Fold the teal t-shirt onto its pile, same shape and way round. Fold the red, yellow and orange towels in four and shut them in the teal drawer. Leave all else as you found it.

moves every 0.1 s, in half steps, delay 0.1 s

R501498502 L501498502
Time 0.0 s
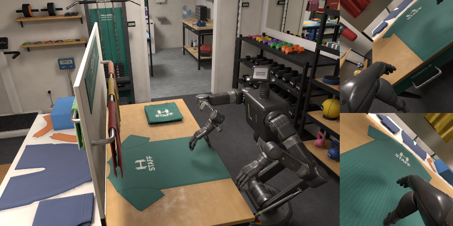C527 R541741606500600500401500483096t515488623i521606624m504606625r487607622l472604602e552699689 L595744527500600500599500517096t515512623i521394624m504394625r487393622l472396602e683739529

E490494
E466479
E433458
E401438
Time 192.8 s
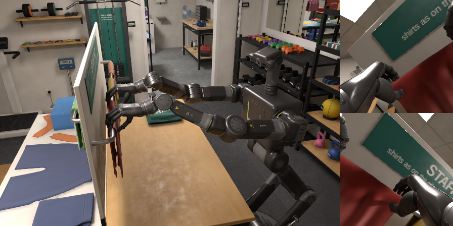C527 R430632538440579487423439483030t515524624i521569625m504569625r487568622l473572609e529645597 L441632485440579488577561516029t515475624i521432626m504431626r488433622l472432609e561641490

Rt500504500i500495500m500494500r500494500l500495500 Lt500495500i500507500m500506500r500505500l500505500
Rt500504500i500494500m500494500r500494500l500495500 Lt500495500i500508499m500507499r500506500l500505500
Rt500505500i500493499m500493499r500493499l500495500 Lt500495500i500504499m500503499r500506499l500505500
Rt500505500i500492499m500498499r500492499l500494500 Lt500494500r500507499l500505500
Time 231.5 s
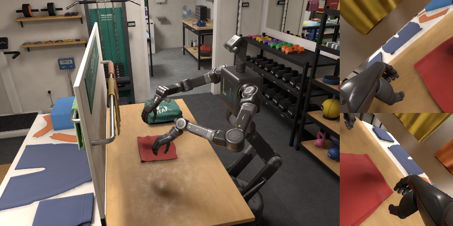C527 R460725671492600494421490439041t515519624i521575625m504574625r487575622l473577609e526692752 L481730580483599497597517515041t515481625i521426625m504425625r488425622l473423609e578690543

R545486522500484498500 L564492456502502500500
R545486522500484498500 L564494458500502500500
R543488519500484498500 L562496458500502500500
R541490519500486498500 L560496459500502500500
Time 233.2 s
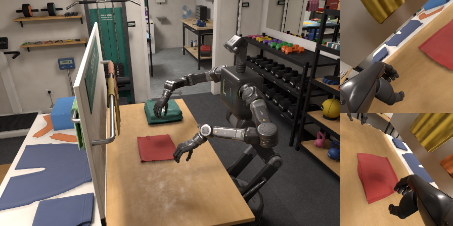C527 R480721681496600495438493422041t515519624i521575625m504574625r487575622l473577609e535686770 L511728560482598498598518512041t515481625i521426625m504425625r488425622l473423609e613674528

hold
E508502
E530509
E562520
E595531
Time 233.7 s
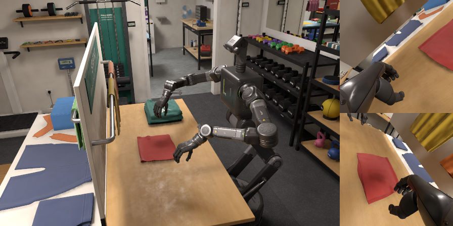C527 R480721681496600495438493422041t515519624i521575625m504574625r487575622l473577609e535686770 L511728560483598498598518512041t515481625i521426625m504425625r488425622l473423609e613674528

E620539
E633544
E631543
E614538
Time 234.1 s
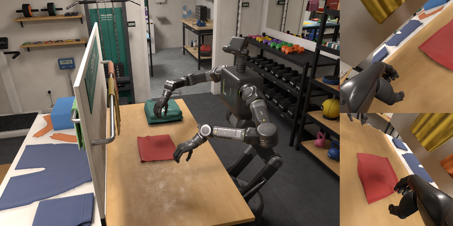C527 R480721681496600495438493422041t515519624i521575625m504574625r487575622l473577609e535686770 L511728560483598498598518512041t515481625i521426625m504425625r488425622l473423609e613674528

E586528
E551516
hold
hold
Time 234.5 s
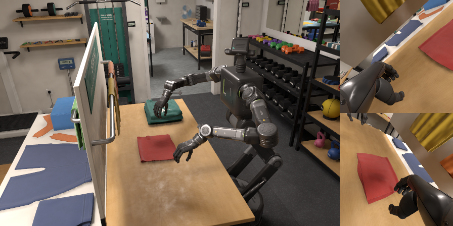C527 R480721681496600495438493422041t515519624i521575625m504574625r487575622l473577609e535686770 L511728560483598498598518512041t515481625i521426625m504425625r488425622l473423609e613674528

hold
hold
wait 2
L516498497t500496500i500503500m500503500r500504500l500502500
L533498490501500502500i500502500m500501500l500504500
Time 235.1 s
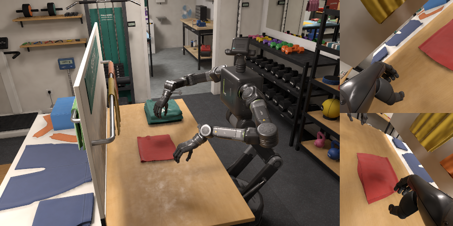C527 R480721681496600495438493422041t515519624i521575625m504574625r487575622l473577609e535686770 L511728560483598498598518512041t515481625i521426625m504425625r488425622l473423609e613674528

L545498487499498503500t501485497i500507499m500503500
L548498486499498503500t500498500i500502500m500503500
L555500485499498503500t500490498i500506499
L558502484t499505501i500499500
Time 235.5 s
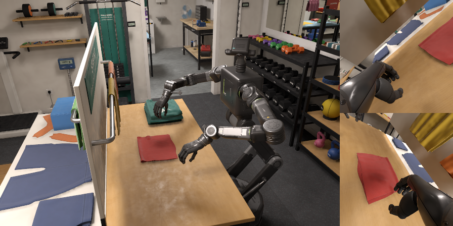C527 R480721681496600495438493422041t515519624i521575625m504574625r487575622l473577609e535686770 L519728557481598497597519513027t516471623i521431625m504428625r488429622l473427609e621667527

L560502483500500504500i500499501
L565504483500498504500
L569506483500498504500
L574506484
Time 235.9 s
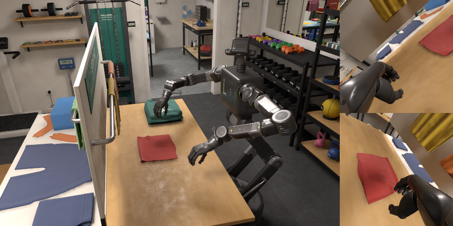C527 R480721681496600495438493422041t515519624i521575625m504574625r487575622l473577609e535686770 L531729553478598497597522514031t515475624i521430626m504430625r488429622l473427609e631655528

L576506485501498502500
L577508487500498504500
L578510488500498504500
L580510490500498504500
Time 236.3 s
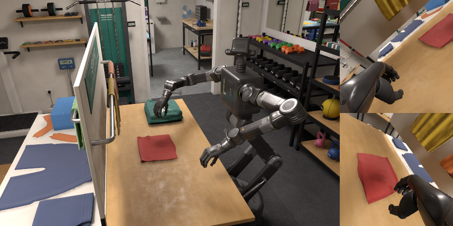C527 R480721681496600495438493422041t515519624i521575625m504574625r487575622l473577609e535686770 L547731550475597496596525515031t515476624i521430626m504430625r488429622l473427609e641643532

L579510492500498504500e571488533
L578510495500498504500e575498538
L577514497498498505500e584508544
L577516497499498507500e592522556
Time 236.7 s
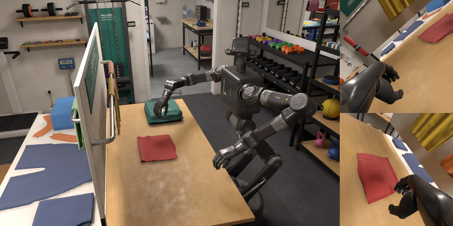C527 R480720681496600495438493422041t515519624i521575625m504574625r487575622l473577609e535686770 L564733548472596495594529516031t515476624i521430626m504430625r488429622l473427609e655640539

L576518500499498507500e601538572
L572518500499498507500e609556592
L551516502e590560588
L529512503e562560574
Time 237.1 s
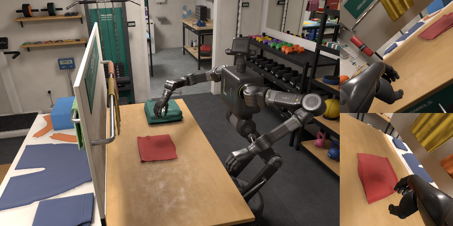C527 R480720681496600495438493422041t515519624i521575625m504574625r487575622l473577609e536686770 L580736548466594493592535518031t515476624i521430626m504430625r488429622l473427609e676648554

L519508498500500500500e550556570
L516506497e544568577
Re500500500 L516506502499500503500e534556568
Re500498500 L518504506e518524542
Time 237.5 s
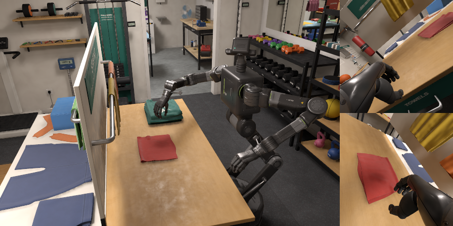C527 R480721681496600495438493422041t515519624i521575625m504574625r487575622l473577609e535686770 L585739548465594493592535518031t515476624i521430626m504430625r488429622l473427609e688661570

Re499498498 L517504504499500503500e507496517
Re500500500 L515506500501500502500e503486503
Re500500500 L514506498e503484501
L513506501e503484501
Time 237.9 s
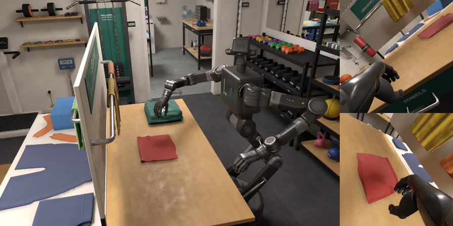C527 R480720681495600495438493422041t515519624i521575625m504574625r487575622l473577609e535686770 L589740549463593493591538518031t515476624i521430626m504430625r488429622l473427609e690663576

L513506501498500501500e499486498
L515506500499500503500e499486498
R498500501 L513504501e500488500
L516506502e501488502
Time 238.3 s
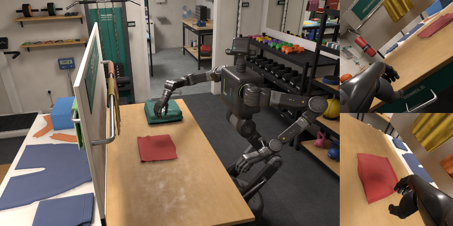C527 R480720681495600495438493422041t515519624i521575625m504574625r487575622l473577609e535686770 L592741549462592493590539518031t515476624i521430626m504430625r488429622l473427609e690660576

L528510503499498503500e501480502
L538516503498498505500e501478502
L540516502498498505500e502482504
L532514504e502488504
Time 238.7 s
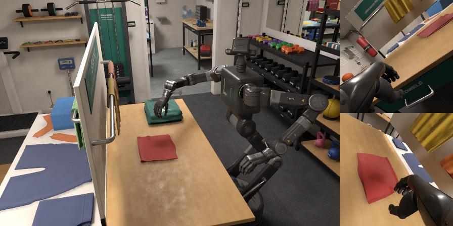C527 R480721681495600495438493422041t515519624i521575625m504574625r487575622l473577609e535686770 L598744549460591492589541518031t515476624i521430626m504430625r488429622l473427609e690656576

L519508503e501492502
L504502500500500500500e499496498
hold
L498498501500500500500
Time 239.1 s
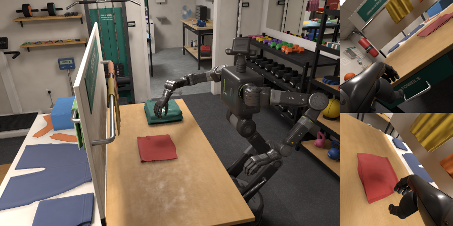C527 R480721681495600495438493422041t515519624i521575625m504574625r487575622l473577609e535686770 L603746549458591491589542519031t515476624i521430626m504430625r488429622l473427609e691655576

L498498501
Le498494494
Le489488481
Le486480471
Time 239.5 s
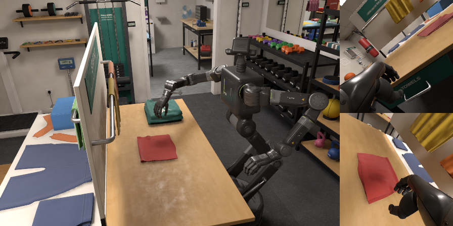C527 R480721681495600495438493422041t515519624i521575625m504574625r487575622l473577609e535686770 L603746549458591491589543519031t515476624i521430626m504430625r488429622l473427609e690654576

Le482480468
Le479480466
Le480480467
Le476478465
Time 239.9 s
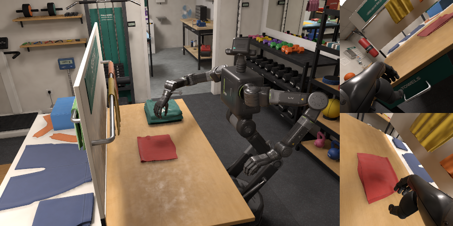C527 R480721681496600495438493422041t515519624i521575625m504574625r487575622l473577609e535686770 L603746549458591491589543519031t515476624i521430626m504430625r488429622l473427609e687650569

Le469478459
Le466476456
Le461478454
Le459480455
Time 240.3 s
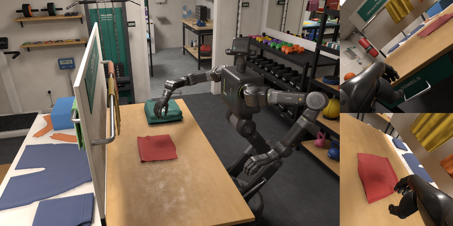C527 R480721681495600495438493422041t515519624i521575625m504574625r487575622l473577609e535686770 L603746549458591491589543519031t515476624i521430626m504430625r488429622l473427609e681645561

Le454482454
Le450484454
Le448486455
L496498502e447490457
